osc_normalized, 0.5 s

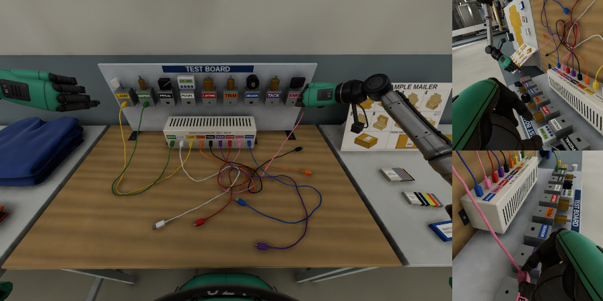R 656 -288 242, 79 -2 -61, 1 100 -1, 1, tips 11 37 123, 16 60 125, 7 45 63, -10 43 56, -22 41 52. L 491 358 349, 83 -27 -49, 34 94 6, 12, tips 16 -28 124, 15 -65 126, 6 -43 74, -10 -40 66, -21 -39 59. Base. Head 0 43. Camera 109 0 566, 69 0 -73, 0 -100 0

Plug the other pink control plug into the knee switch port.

[0.210, -0.002, -0.216, 0.015, -0.013, 0.004, 1.00, 0.000, 0.000, 0.000, 0.000, 0.000, 0.000, 0.000, 0.000, 0.000, 0.000, 0.000, 0.000, 0.000, 0.000, 0.000, 0.000, 0.000, 0.000, 0.000, 0.000, 0.000, 0.76, 0.000, 0.000, 0.000, 0.000, 0.000, 0.000, 0.000, 0.000, 0.000, 0.000, 0.000, 0.000, 0.000, 0.000, 0.000, 0.000, 0.000, 0.000, 0.000, 0.000]
